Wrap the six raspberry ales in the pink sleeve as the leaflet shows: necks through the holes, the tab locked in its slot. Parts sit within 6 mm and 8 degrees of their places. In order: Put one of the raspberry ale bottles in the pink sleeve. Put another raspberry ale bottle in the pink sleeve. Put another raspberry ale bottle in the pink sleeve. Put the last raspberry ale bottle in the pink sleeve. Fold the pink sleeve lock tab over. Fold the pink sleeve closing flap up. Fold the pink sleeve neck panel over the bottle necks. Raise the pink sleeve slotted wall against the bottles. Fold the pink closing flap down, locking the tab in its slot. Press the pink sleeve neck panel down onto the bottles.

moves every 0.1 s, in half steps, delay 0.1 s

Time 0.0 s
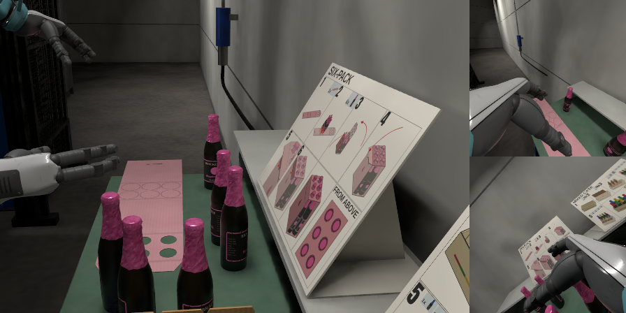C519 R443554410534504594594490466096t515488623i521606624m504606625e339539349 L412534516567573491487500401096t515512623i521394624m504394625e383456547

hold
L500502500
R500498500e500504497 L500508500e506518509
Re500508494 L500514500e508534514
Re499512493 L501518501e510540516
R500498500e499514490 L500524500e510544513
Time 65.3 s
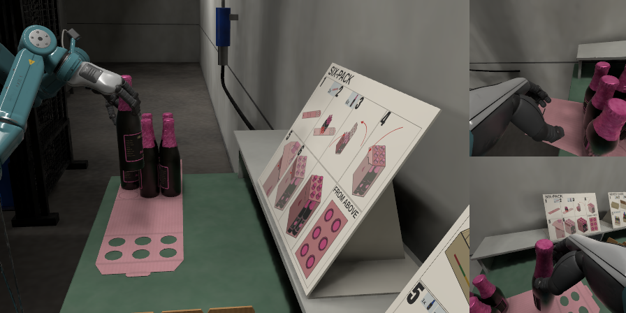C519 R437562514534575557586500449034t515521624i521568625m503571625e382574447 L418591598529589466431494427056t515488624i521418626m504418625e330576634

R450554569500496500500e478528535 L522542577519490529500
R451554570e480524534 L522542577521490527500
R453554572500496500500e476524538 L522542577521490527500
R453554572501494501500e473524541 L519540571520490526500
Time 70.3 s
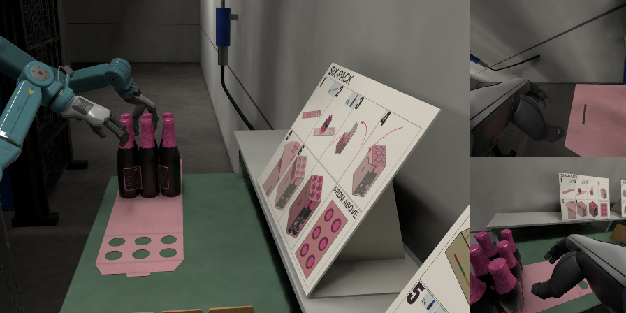C519 R425586527526582550587503450056t515511624i521582625m504582625e374583453 L425608627495600492445491417056t515488624i521418626m504418625e345570633

R527526404486506511500e494490436
R528526406484508513500e494486439
R528528406486510514500e494484445
R528528406486510514500e494484448
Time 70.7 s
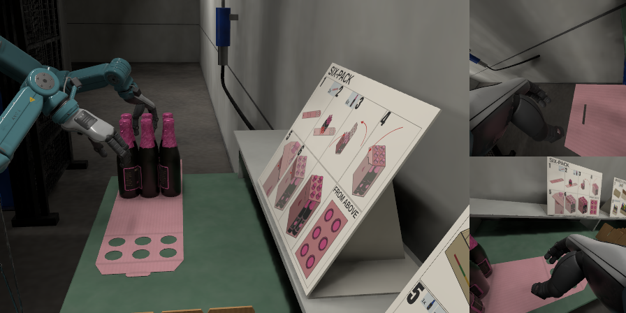C519 R430591509521588541584505446056t515511624i521582625m504582625e372582442 L425607627495600492445491417056t515488624i521418626m504418625e345570633

R528528406484510515500e493482450
R528528406483510514500e495478455
R528528406483508514500
R529528404483508517500
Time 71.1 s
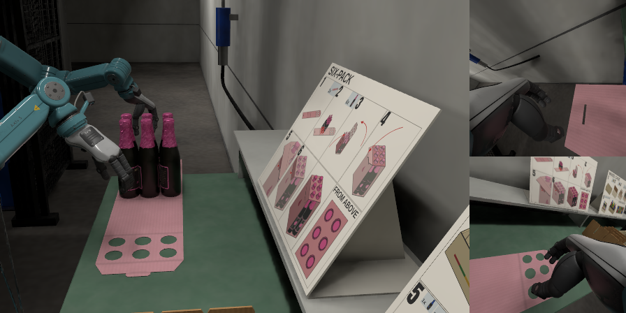C519 R436598488514594530579507439056t515511624i521582625m504582625e371577431 L425607627495600492445491417056t515488624i521418626m504418625e344570633

R531528406481508518500
R529528407480506517500
R526526413480504517500
R522522425481504515500
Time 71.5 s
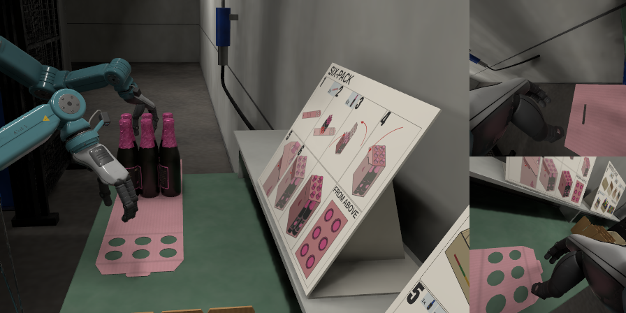C519 R441604466503599516575509434056t515511624i521582625m504582625e371573425 L425608627495600492445491417056t515488624i521418626m504418625e344570633

R515514452487504510500
R507506479493502504500
R503502494497502503500
R501502499
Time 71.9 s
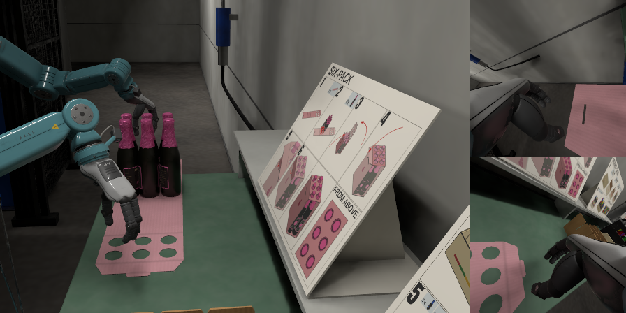C519 R444608455495600507573509432056t515511624i521582625m504582625e372570423 L425608627495600493445491417056t515488624i521418626m504418625e344570633

R500500500499500501500
hold
R500500500
hold
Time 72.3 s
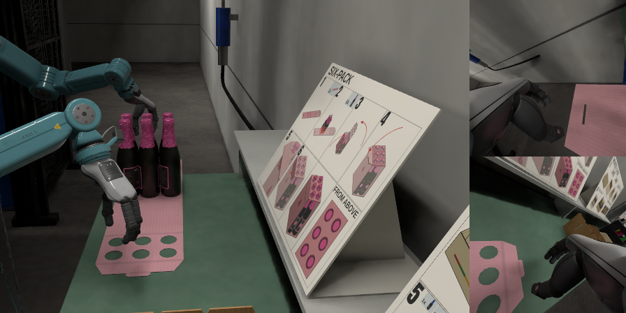C519 R445608455493600506572509431056t515511624i521582625m504582625e373570424 L425608627495600493445491417056t515488624i521418626m504418625e344570633

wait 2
Lt500501500i500499500m500501500
Lt500506501i499493501m500510497
Lt500514501i497485501m501529480
Lt500518499i495484499m502535462
Lt500517498i495485497m501525459
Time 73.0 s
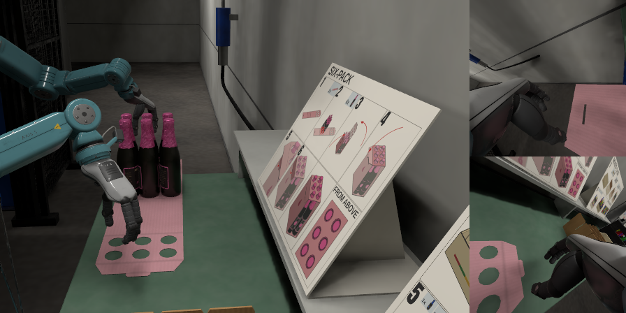C519 R445608455493600506572509431056t515511624i521582625m504582625e373570424 L425608627495600493445491417061t515501625i518403626m505447604e344570633

Li497491497m501510474
hold
Lm500501494
hold
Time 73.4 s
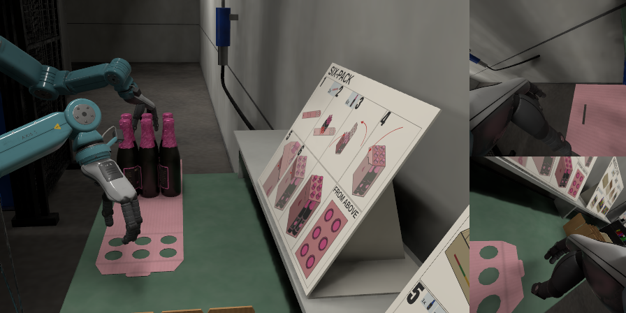C519 R445608455493600506572509431056t515511624i521582625m504582625e373570424 L425608627495600493445491417072t515512623i515394624m506457578e344570633

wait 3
Ri500501500
Rt500495501i499506501m500489496
Rt500487501i497514501m500474483
Rt500481500i495519499m501466464
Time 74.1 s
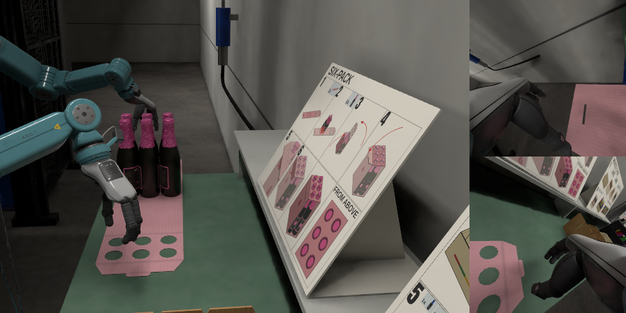C519 R445608455493600506572509431058t515508625i520587626m504575623e373570424 L425608627495600493445491417071t515512623i515394623m506457575e344570633

Rt500482498i495514498m502474456
Ri497509497
hold
Rm500500496
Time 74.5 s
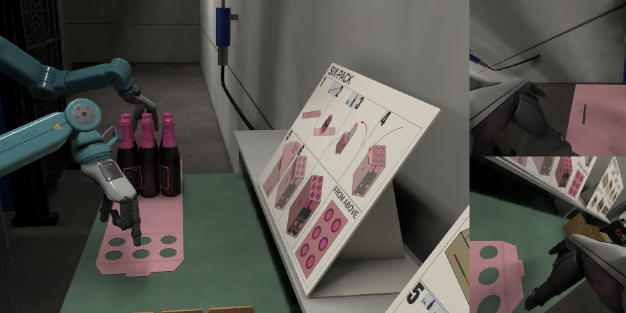C519 R445608455493600506572509431069t515490624i515604624m506544579e373570424 L425608627495600493445491417071t515512623i515394623m506457575e344570633

Ri500503499
Rm500500499
hold
hold
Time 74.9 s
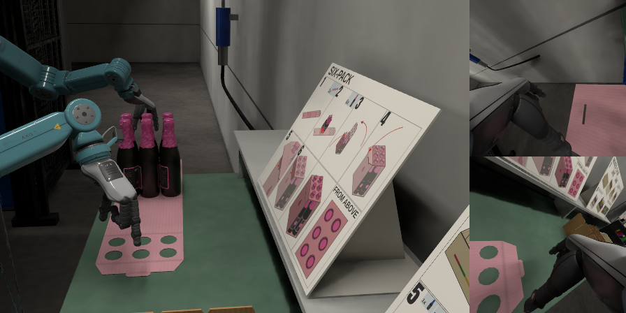C519 R445608455493600506572509431071t515488623i515605624m506544574e373570424 L425608627495600493445491417071t515512623i515394623m506457575e344570633

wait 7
R501508501t501508501i500497501 L501504504499500496500t500497501i500509502
R501516501t501513501i500491501e500500497 L501510510494500491500t500492501i500515502
R501526501t500514500i500487501 L503518520490502484500t500489501i500516497
R503530500t500512494i500488498 L505524528486502477500t500488500i500508497
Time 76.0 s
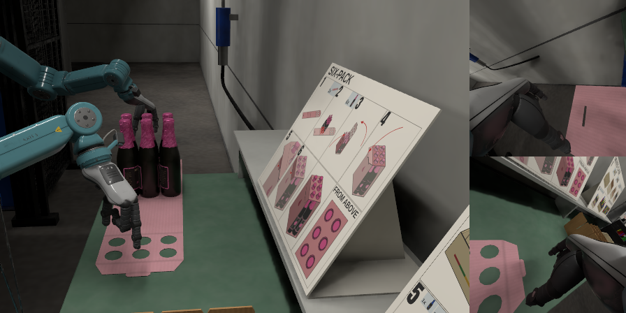C519 R445610455493600506572509431058t516498624i515598626m506544574e373570424 L425609628500599490445491417060t515506624i515406625m506457575e343570634

R504532501t500512487i500489490 L507528535483502472500t500490497i500503496
R504532501t501512484i501487483 L507530535482502470500t500494499i500504498m500500499
R504534501t501508495i500494496 L507532535481500469500t501490501i501512498m501500497
R504536501t500508499i501491496m500500498 L507534535482500467500t500501499i500499500m501500500
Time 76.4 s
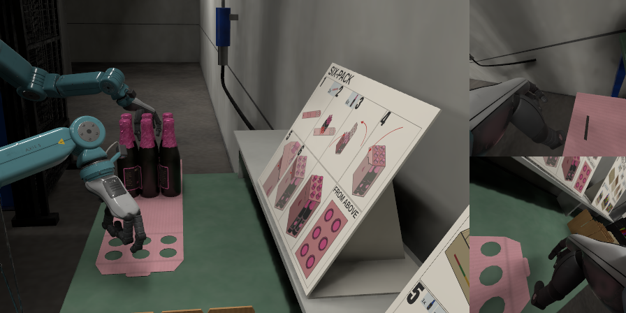C519 R446618455493600506572509431032t517515610i516579613m506544574e372573425 L428616636522594475442493419042t515493624i515417621m506457574e330572638

R503536503t499501497i500498495m501500500 L507540533482502467500t500497499i500500501
R503536503t499503497i500496497m500500499 L504544527481502469500t500504498i500494500m500500501e465508498
R503536503t500509497i501493499m500500497 L503548520482502470500t499501498i500497500e472512494
R503532503t500498500i500502499m500500501 L501552513483500472500t499501498e480518486
